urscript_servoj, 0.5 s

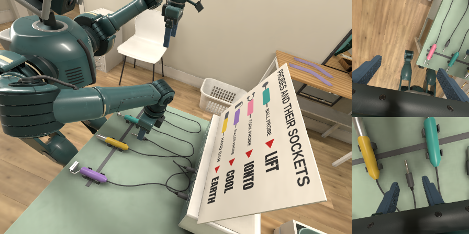R joints 122 30 -120 98 -54 80 61, 422 -131 43, -20 1 -98, 10 100 -1, 46. L joints 130 37 -89 87 -57 115 -122, 404 182 278, 0 0 -100, 0 -100 0, 110. Torso joints 256. Base. Camera 532 -544 572, -2 71 -70, 96 22 20
servoj([2.1262, 0.5242, -2.1016, 1.7171, -0.9424, 1.3991, 1.0616]) # right
rq_move(149) # right
servoj([2.2743, 0.6465, -1.5594, 1.5218, -0.9910, 2.0074, -2.1299]) # left
rq_move(0) # left
set_torso([0.256])
set_base([0.000, 0.000, 0.0000])

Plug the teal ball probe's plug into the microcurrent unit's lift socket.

servoj([2.1116, 0.5258, -2.1103, 1.7258, -0.9596, 1.3807, 1.0654]) # right
set_base([0.000, 0.000, -0.0001])
